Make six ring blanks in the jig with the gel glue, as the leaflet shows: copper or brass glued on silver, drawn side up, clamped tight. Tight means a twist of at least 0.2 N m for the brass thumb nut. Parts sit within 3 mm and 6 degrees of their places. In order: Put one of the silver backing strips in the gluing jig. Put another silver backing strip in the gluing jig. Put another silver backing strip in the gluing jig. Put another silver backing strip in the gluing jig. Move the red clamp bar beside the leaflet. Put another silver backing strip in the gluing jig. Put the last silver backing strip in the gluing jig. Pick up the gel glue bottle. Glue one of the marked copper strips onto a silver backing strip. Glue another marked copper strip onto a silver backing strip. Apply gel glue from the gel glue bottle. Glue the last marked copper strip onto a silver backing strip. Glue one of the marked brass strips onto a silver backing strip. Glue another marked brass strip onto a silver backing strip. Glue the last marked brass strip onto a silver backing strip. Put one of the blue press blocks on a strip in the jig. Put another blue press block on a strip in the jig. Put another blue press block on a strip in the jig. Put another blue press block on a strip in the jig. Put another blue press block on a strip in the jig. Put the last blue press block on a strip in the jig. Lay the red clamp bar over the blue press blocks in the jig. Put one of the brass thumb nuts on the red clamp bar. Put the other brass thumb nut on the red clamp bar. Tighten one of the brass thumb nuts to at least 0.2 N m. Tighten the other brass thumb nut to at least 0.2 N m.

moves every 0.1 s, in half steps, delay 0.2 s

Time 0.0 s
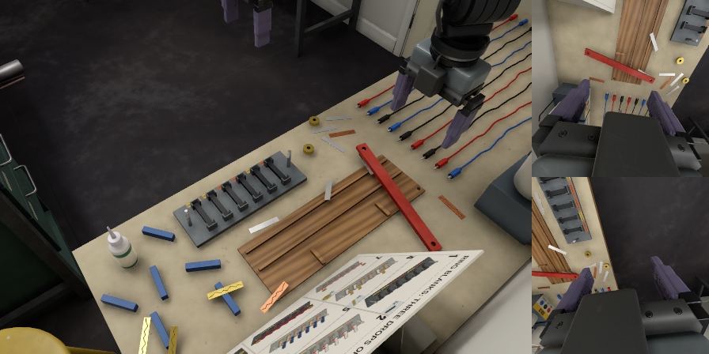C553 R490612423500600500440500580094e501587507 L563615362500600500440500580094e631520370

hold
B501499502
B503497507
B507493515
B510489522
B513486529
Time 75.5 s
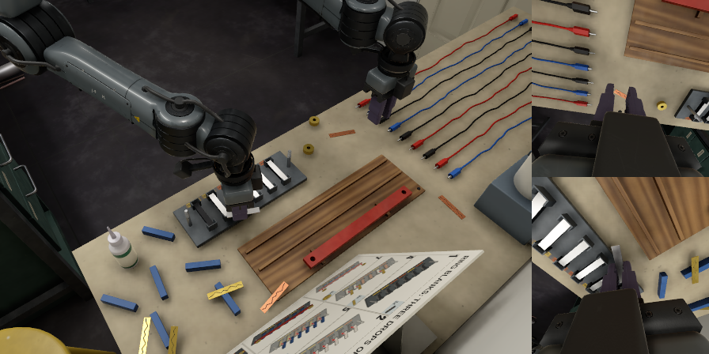C553 R485667353500600500509500400011e405594391 L562655407501600499420500440022e498592468

R470500507500556500500
R470500507500556500500
R470502507500556500500
R470502507500556500500
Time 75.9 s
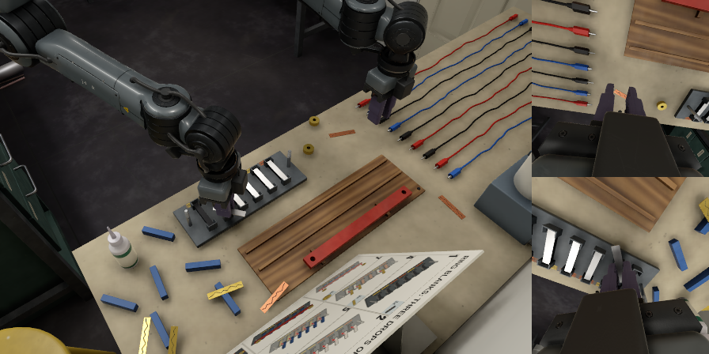C553 R478667354500600501465501406011e400594397 L562655407501600499420500440022e498592468

R472500506500556500500
R473500508500556500500
R471500508500544500500
R469500509501526502500
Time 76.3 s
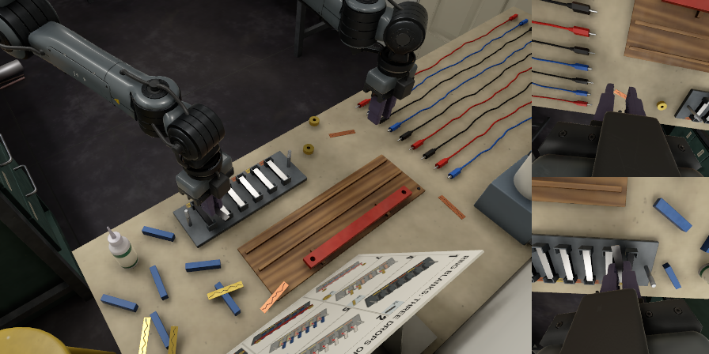C553 R472667356501600501429501430011e396594402 L562655407501600499420500440022e498592468

R474500505501514502500
hold
hold
hold
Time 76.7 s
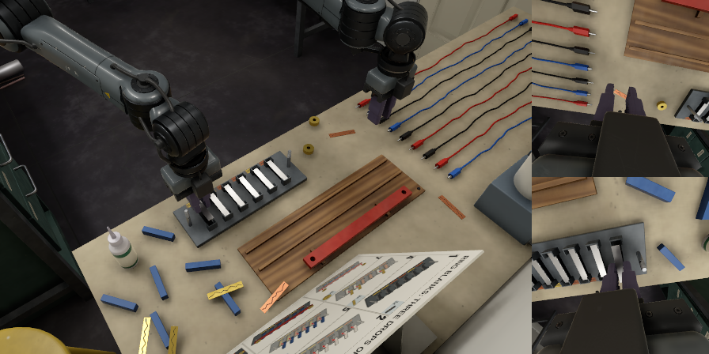C553 R467667357500600501420501440011e393593405 L562655407501600499420500440022e498592468

hold
R500510500
R501520502498498501500
R501520502
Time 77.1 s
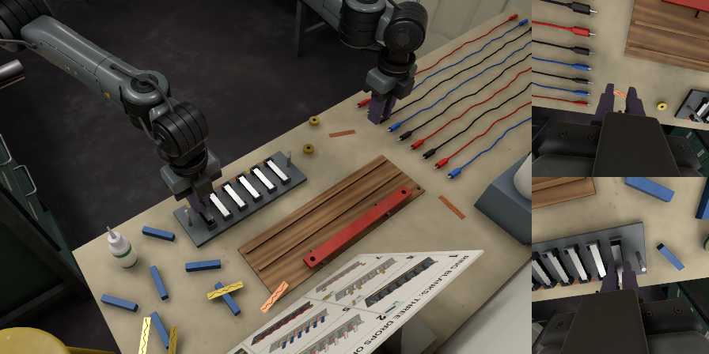C553 R467668357500600501420501440011e393593404 L562655407501600499420500440022e498592468

R500518500
R502514499
R500512500
R500508500
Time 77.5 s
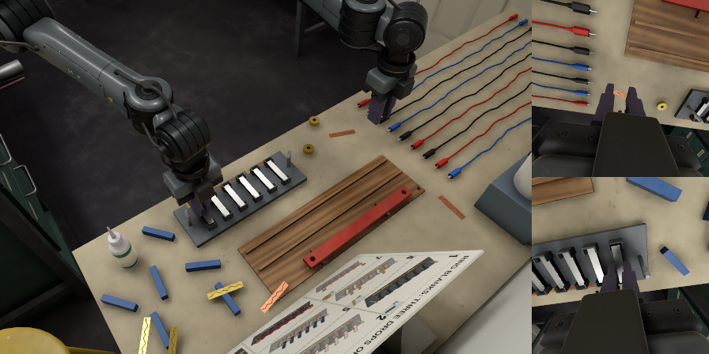C553 R467672357500600500420500439011e394593404 L562655407501600499420500440022e498592468

hold
hold
R500500500500500500515
R500500500500500500511
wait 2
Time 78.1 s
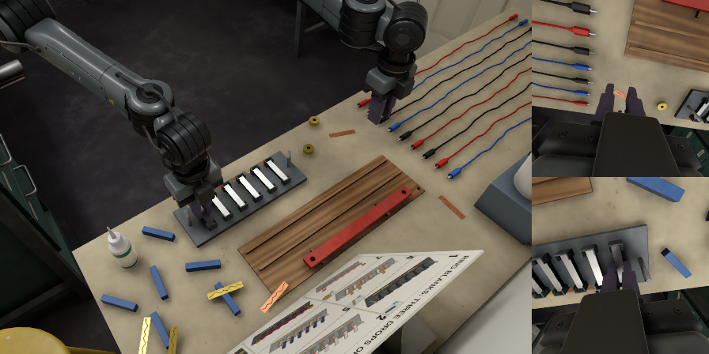C553 R467673357500600500420500439011e394593404 L562655407501600500420500440022e498592468

R500498500
R501484502
R499468503499498498500
R495458504496484495500
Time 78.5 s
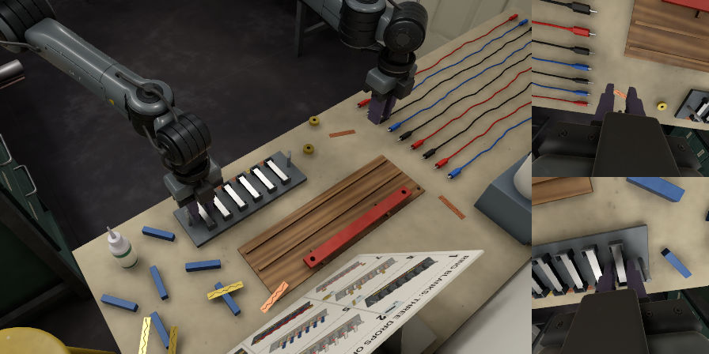C553 R467673357500600500420500439022e394593404 L562655407501600499420500440022e498592468

R489454509490468493500
R481452511484452489500
R473454508479440487500
R467464504474436490500e407472486
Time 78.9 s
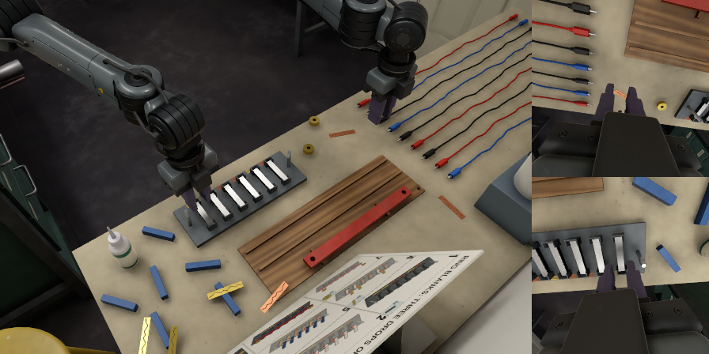C553 R465663358505600495432499427022e383591405 L562655407501600499420500440022e498592468

R462474497472436491500e401466469
R459484492471438493500e400458446
R456490489468438497500e404448422
R457496486467438499500
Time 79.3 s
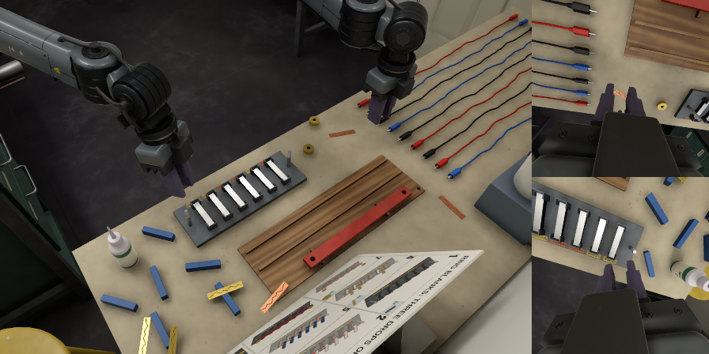C553 R458656358518596481474486405022e361584397 L562655407501600500420500440022e498592468

R455500483465440500500
R454504481461442502500
R454506481459442505500
R458508479458444508500
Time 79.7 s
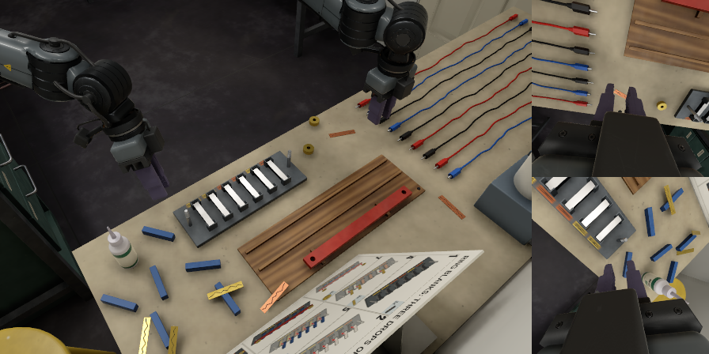C553 R448655355531589467519461410022e346571380 L562655407501600499420500440022e498592468

R460510478457446510500
R461508480455448511500
R463506481451450513500
R468506481450454515500
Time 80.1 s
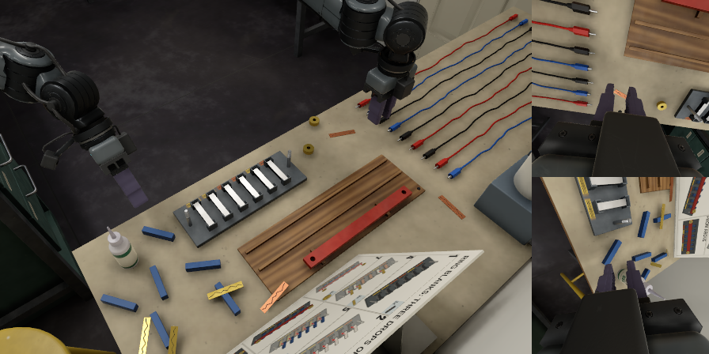C553 R438657350543579456554438443022e340564374 L562655407501600499420500440022e498592468

R473506483448456516500
R476502484446458517500
R478500486445460520500
R481500487444462522500
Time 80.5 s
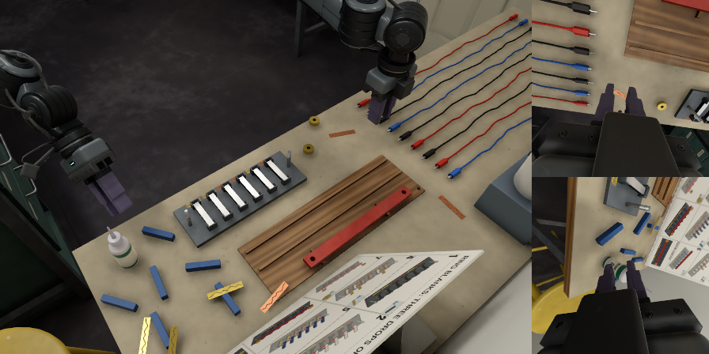C553 R432658346553564445574433493022e339563375 L562655407501600499420500440022e498592468

R484498488442464523500
R485496491443468525500
R485494491443472525500
R488494492443476525500
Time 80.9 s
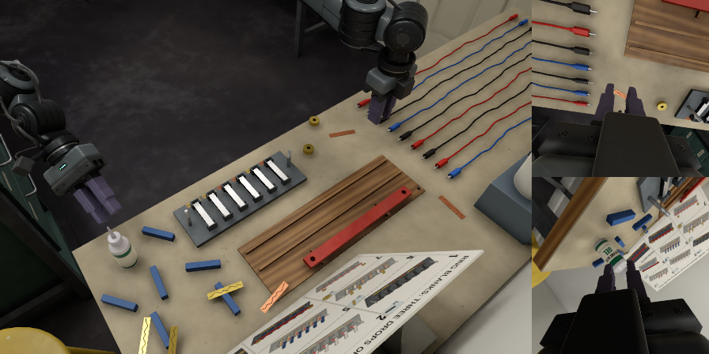C553 R427657343561548437579454541022e341566376 L562655407501600500420500440022e498592468

R490496491447480523500
R493498494458484519500
R494498496471490513500
R495498498485496506500
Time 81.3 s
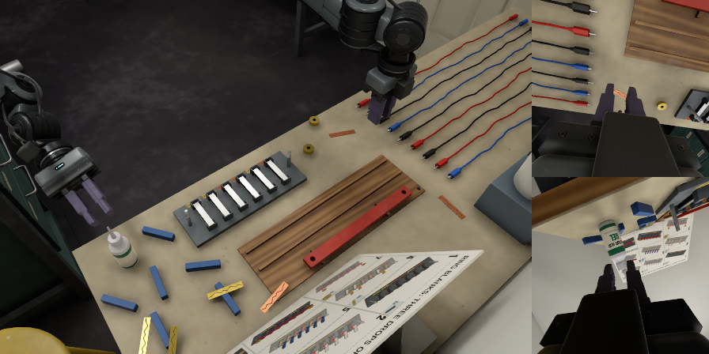C553 R425656342566531431574490566022e345570379 L562655407501600500420500440022e498592468

hold
hold
hold
R505508496500500500534
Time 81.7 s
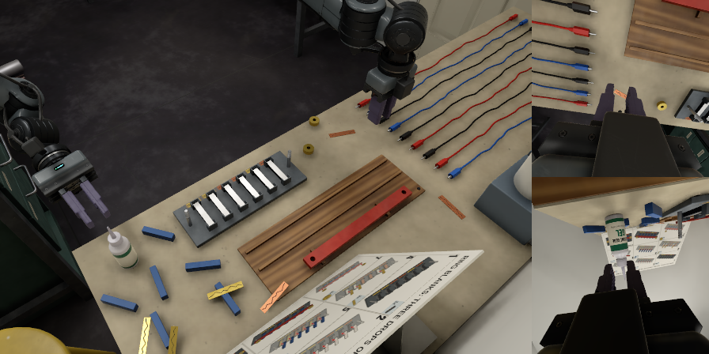C553 R424656341566527430572500569022e346571379 L562655407501600500420500440022e498592468

R509514492
R512514488
R510514489
R509514490
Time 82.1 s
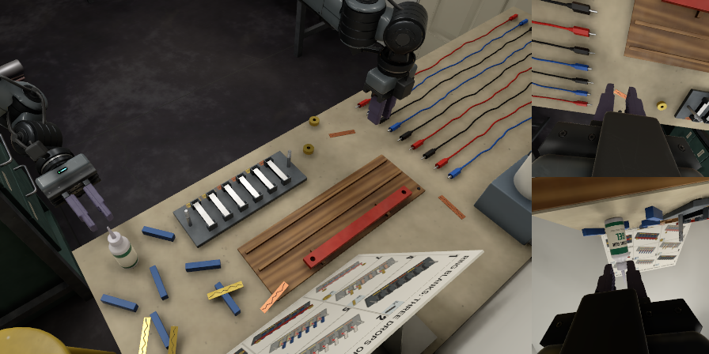C553 R426658340567527431572500569030e348573380 L562655407501600500420500440022e498592468

R509514490
R510512489
R512514488
R517516484
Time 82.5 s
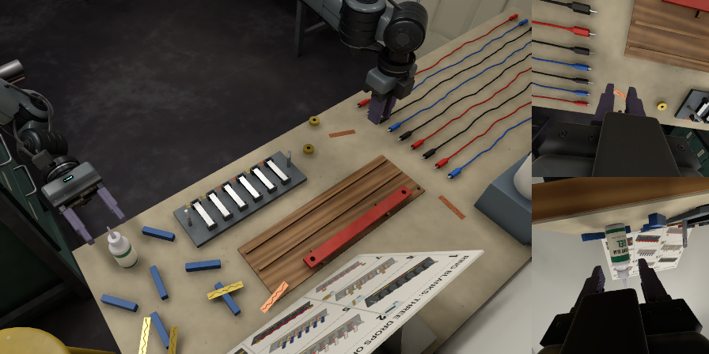C553 R428661337567527431572500569056e351575380 L562655407501600499420500440022e498592468

R521518478
R528518470
R531516467502500499500
R526512471
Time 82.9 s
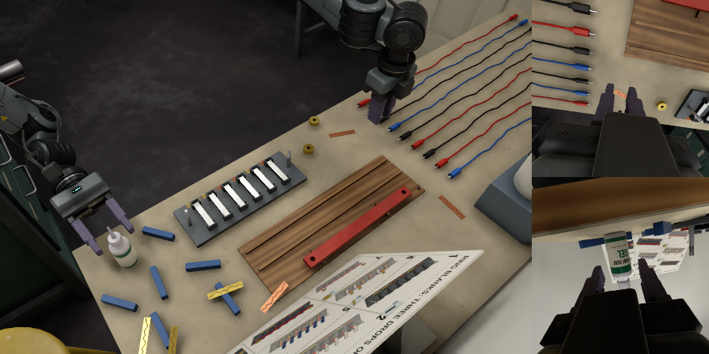C553 R433665333567527431572500569056e356579379 L562655407501600500420500440022e498592468

R517508479
R509504490
hold
hold
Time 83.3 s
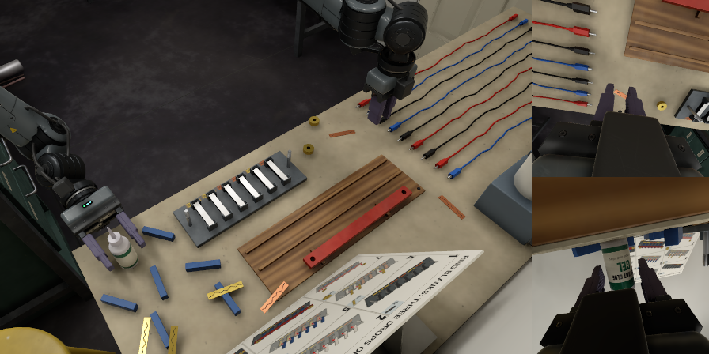C553 R437667328567527431572499569056e359580378 L562655407501600500420500440022e498592468

R500500500500500500475
hold
hold
hold
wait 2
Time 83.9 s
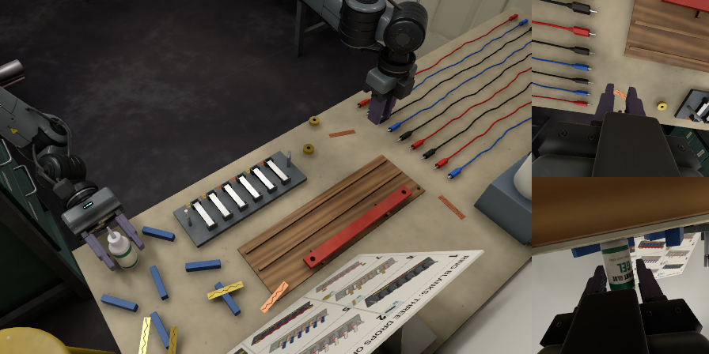C553 R437667328567527431572499569039e359580378 L562655407501600499420500440022e498592468

R499498503
R499484503500500500492
R500468500502502499500
R502452499511504491500
R505442502523506479500
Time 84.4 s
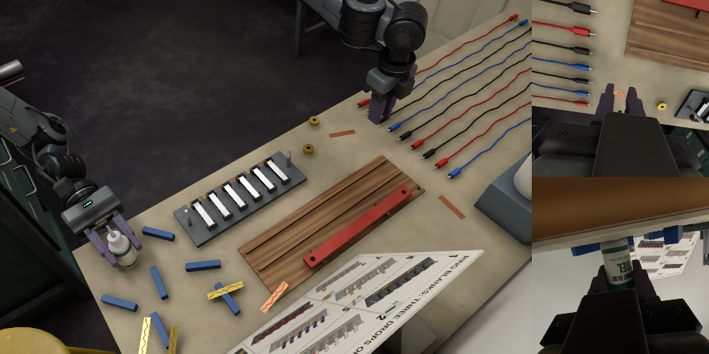C553 R437664328566528431572499569038e356578376 L562655407501600500420500440022e498592468

R515442509536510467500
R529448516546514460500
R545462524549516459500e489488494
R554478529551516458500
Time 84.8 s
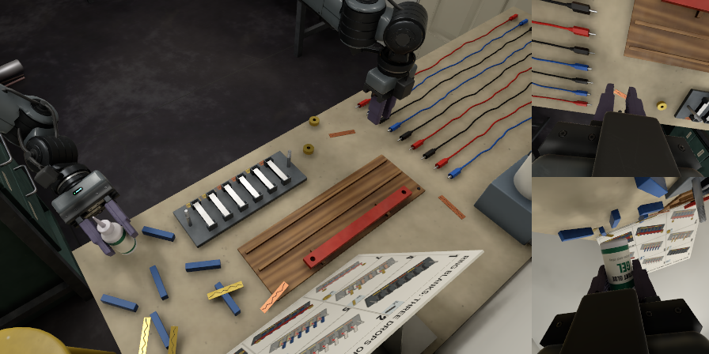C553 R439653329567530433574471561038e348571374 L562655407501600499420500440022e498592468

R559490531551516458500
R560498532552518460500
R562500532552520460500
R562500532552520460500
